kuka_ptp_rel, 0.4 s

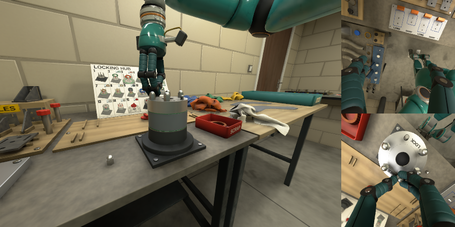R joints 97 76 -58 114 101 -98 -59, 445 -233 1000, 1 0 -100, -51 86 -1, 1, tips 0 -9 145, 12 8 146, -12 10 146. L joints 27 135 19 85 -44 114 -72, 339 403 1263, 0 0 -100, 0 -100 0, 126, tips 0 75 145, 12 -74 147, -12 -74 147. Torso joints 433. Base. Head -40 15. Camera 175 -60 1018, 74 -62 -26, -64 -77 0

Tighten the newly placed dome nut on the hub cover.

R: PTP_REL {A1 1.62, A2 0.74, A3 -2.37, A4 0.41, A5 0.89, A6 1.27, A7 49.89}
R: GRIP(0.0)
R: SET_thumb({thumb_x 0.0, thumb_y 1.0, thumb_z -0.5})
R: SET_index({index_x 0.0, index_y -0.8, index_z 0.8})
